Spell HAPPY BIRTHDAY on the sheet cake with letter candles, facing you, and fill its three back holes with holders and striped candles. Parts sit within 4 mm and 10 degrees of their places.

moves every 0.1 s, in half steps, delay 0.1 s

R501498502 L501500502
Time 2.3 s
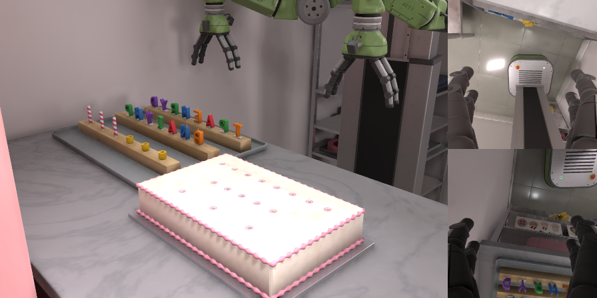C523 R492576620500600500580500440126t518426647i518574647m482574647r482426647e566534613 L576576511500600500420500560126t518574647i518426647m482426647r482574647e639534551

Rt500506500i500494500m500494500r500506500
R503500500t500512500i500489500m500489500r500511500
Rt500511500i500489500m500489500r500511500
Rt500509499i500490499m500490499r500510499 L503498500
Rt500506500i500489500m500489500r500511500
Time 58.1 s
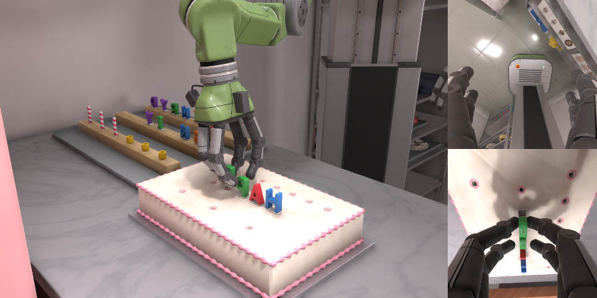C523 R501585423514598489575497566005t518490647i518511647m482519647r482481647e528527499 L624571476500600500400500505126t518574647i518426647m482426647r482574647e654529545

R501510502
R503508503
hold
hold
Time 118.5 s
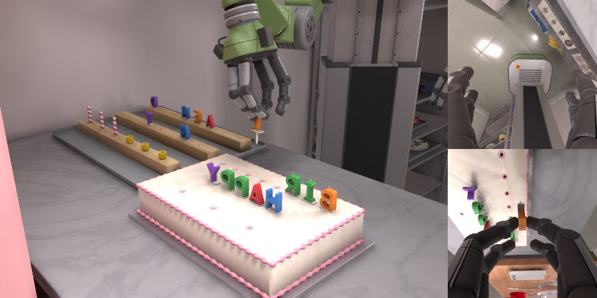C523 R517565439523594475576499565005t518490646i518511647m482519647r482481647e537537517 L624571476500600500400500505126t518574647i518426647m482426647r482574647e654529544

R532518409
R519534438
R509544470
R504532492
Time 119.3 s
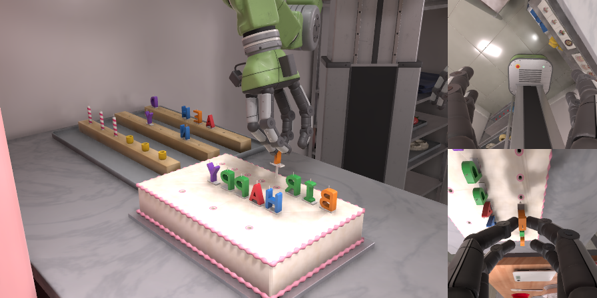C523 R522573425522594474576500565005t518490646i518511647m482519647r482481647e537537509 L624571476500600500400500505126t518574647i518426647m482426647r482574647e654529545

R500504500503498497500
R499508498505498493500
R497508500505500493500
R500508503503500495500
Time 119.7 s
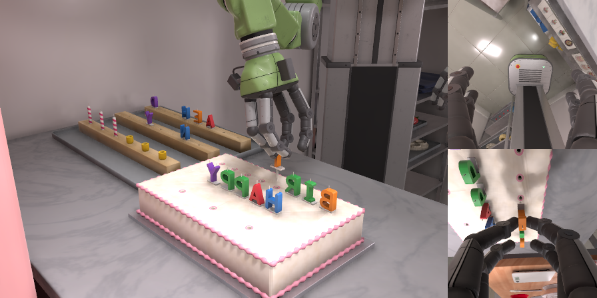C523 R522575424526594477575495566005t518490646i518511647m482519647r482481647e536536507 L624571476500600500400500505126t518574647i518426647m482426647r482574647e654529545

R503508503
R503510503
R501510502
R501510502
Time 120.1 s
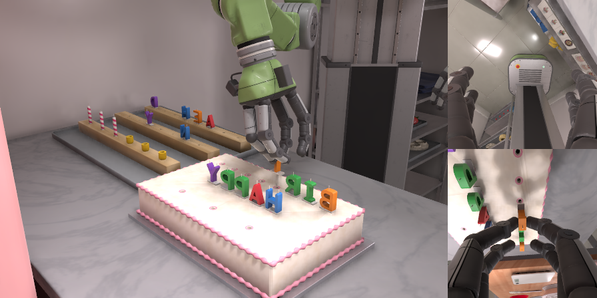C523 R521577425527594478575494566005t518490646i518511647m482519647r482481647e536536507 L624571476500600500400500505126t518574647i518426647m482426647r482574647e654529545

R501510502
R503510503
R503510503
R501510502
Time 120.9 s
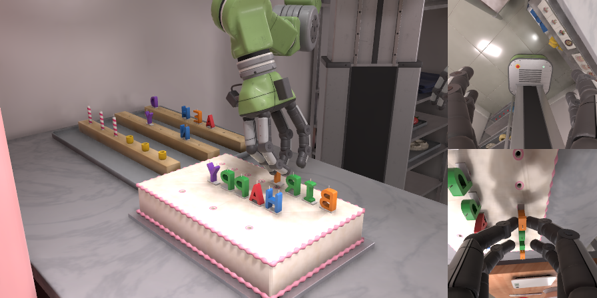C523 R522582425527594478575494566005t518490646i518511647m482519647r482481647e536537508 L624571476500600500400500505126t518574647i518426647m482426647r482574647e654529545

R501508502
hold
hold
hold
Rt500487500i500507499
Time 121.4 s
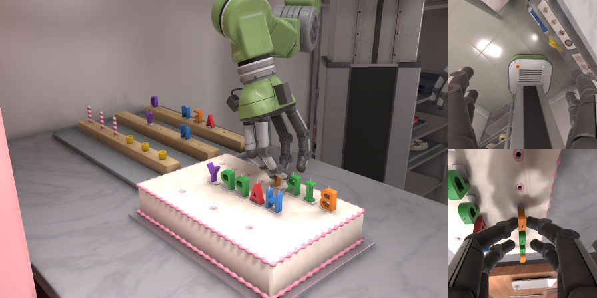C523 R522583424527594478575494566005t518490646i518511647m482519647r482481647e536537508 L624571476500600500400500505126t518574647i518426647m482426647r482574647e654529545

Rt500489498
Rt500490498
Rt500496500i500508500
Rt500500501i500504500
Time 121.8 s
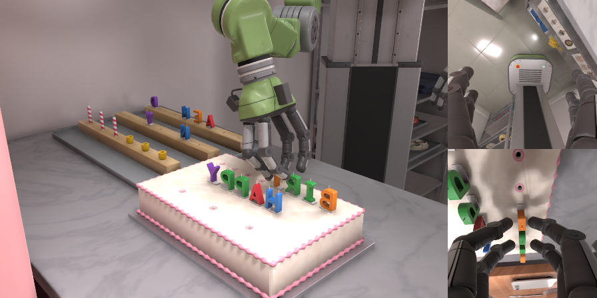C523 R522583424527594478575494566022t518479645i518517646m482519647r482481647e536537508 L624571476500600500400500505126t518574647i518426647m482426647r482574647e654529545

Rt500502502
Ri500500501
Ri500499500
Ri500499500
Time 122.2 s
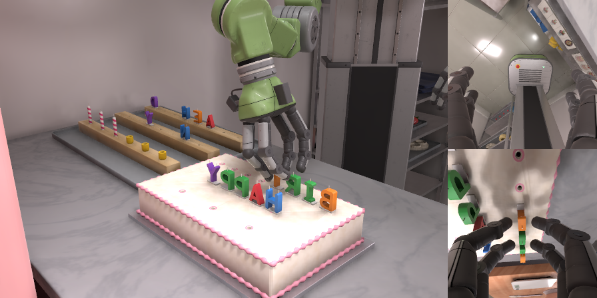C523 R522583424527594478575494566024t518480647i518520647m482519647r482481647e536537508 L624571476500600500400500505126t518574647i518426647m482426647r482574647e654529545

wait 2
R499472511
R492450525501500502500
R482458556503500503500
R471480588504500505500
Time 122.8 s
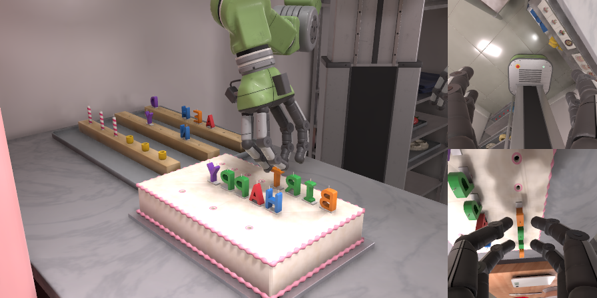C523 R520577428526594478575495566023t518480647i518520647m482519647r482481647e536538511 L624571476500600500400500505126t518574647i518426647m482426647r482574647e654529545

R466494603504500505500
R465498606504500505500
R465500606505500503500
R464500604507500505500
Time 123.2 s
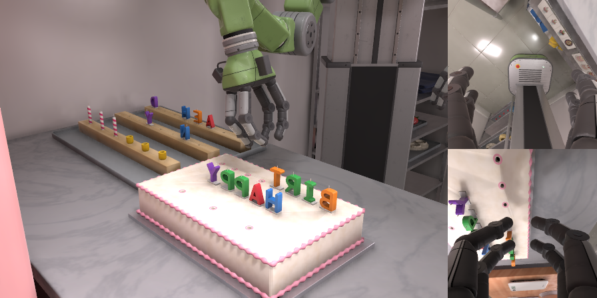C523 R512576449523595479576496565023t518480647i518520647m482519647r482481647e538543525 L624571476500600500400500505126t518574647i518426647m482426647r482574647e654529544

R464500604507498505500
R464500604507498505500
R465500606507500505500
R465500606507500505500
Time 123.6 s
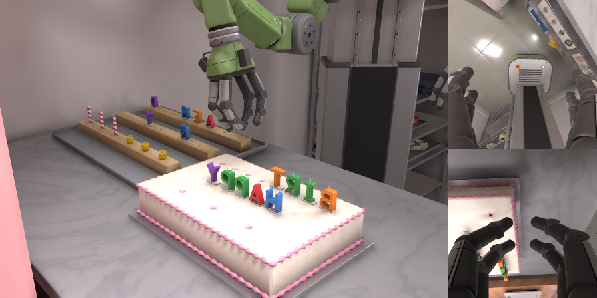C523 R504576471519597482575497566023t518480647i518520647m482519647r482481647e541542537 L624571476500600500400500505126t518574647i518426647m482426647r482574647e654529544

R465502606507500505500
R465504606505500506500
R466506603505500506500
R464506604507500505500
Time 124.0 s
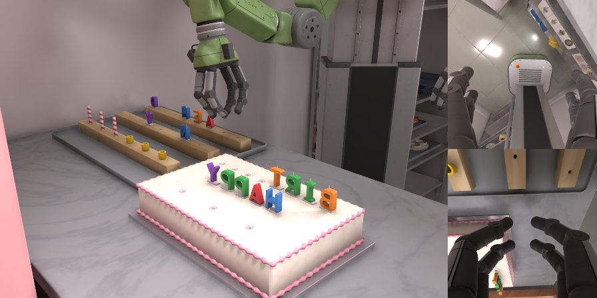C523 R496577493515598485576498565023t518480647i518520647m482519647r482481647e546540547 L624571476500600500400500505126t518574647i518426647m482426647r482574647e654529544

R465506606507500505500
R465508606507500505500
R465508606505500506500
R464508607505500506500
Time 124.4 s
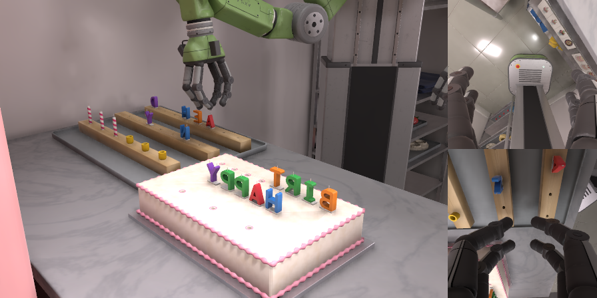C523 R488578515512599488576499565023t518480647i518520647m482519647r482481647e549538551 L624571476500600500400500505126t518574647i518426647m482426647r482574647e654529544

R464510604507500505500
R464510604507500505500
R464510604505500506500
R466514600505500506500
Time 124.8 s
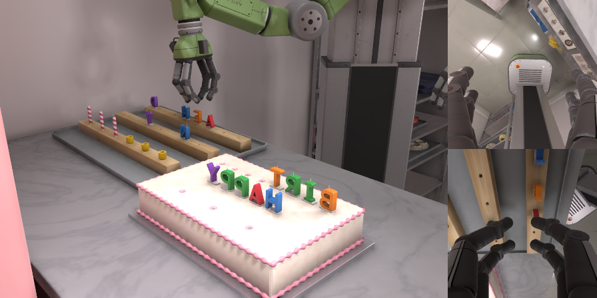C523 R480581536509599490576500565023t518480647i518520647m482519647r482481647e548537553 L624571476500600500400500505126t518574647i518426647m482426647r482574647e654529544

R475526577507500505500
R485536548
R493524524
Re510470500
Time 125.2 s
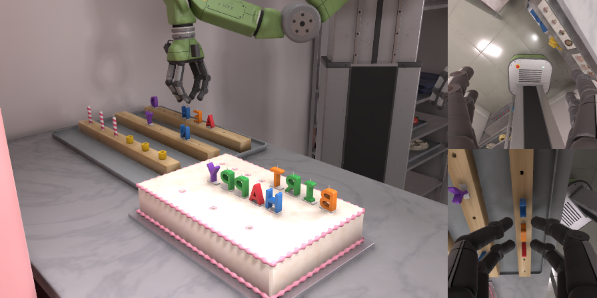C523 R475587550507600493576500565023t518480647i518520647m482519647r482481647e546539554 L624571476500600500400500505126t518574647i518426647m482426647r482574647e654529544

Re513464500
R503500500
R503502500
R503516500
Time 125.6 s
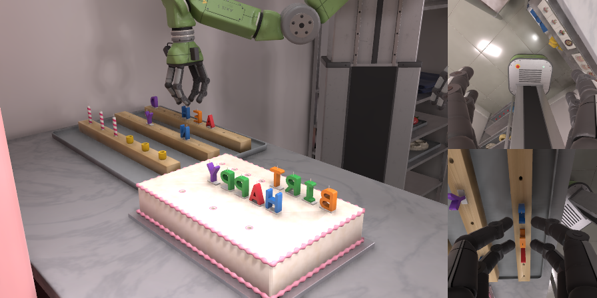C523 R475587550506600493576500565023t518480647i518520647m482519647r482481647e547540554 L624571476500600500400500505126t518574647i518426647m482426647r482574647e654529544

R501532502
R501538502
R501532502
R501518502
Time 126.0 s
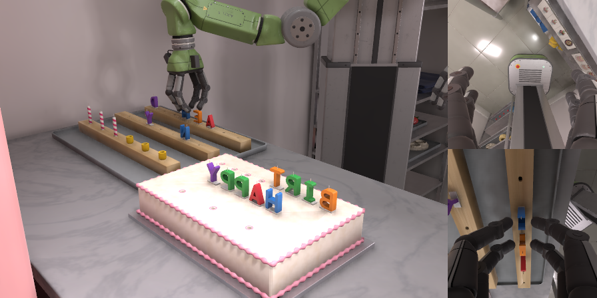C523 R475594550506600493576499565023t518480647i518520647m482519647r482481647e547543554 L624571476500600500400500505126t518574647i518426647m482426647r482574647e654529544

R501504502500500503500
hold
hold
Rt500509500i500493501
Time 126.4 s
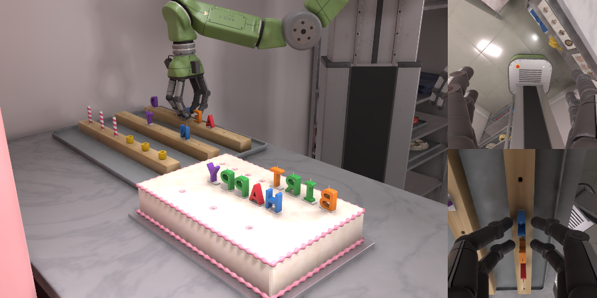C523 R475595550505600493576500565023t518480647i518520647m482519647r482481647e548543554 L624571476500600500400500505126t518574647i518426647m482426647r482574647e654529544

Rt500510500
Ri500492500
Ri500494499
Rt500502500i500495499
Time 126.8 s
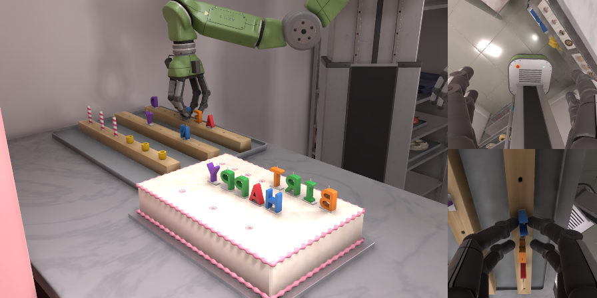C523 R475595550505600493576500565008t518489647i518513647m482519647r482481647e548543554 L624571476500600500400500505126t518574647i518426647m482426647r482574647e654529544

Rt500503499i500493498
Rt500505498i500491497
Rt500506497i500489496
Rt500507497i500488495
